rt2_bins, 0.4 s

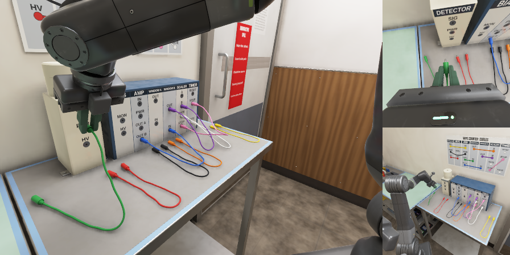R 594 -297 188, 30 -40 -86, -81 -59 0, 12. Base. Camera 450 134 345, -18 -92 -36, -98 18 3

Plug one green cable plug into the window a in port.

0 72 103 170 128 129 131 254 128 128 128
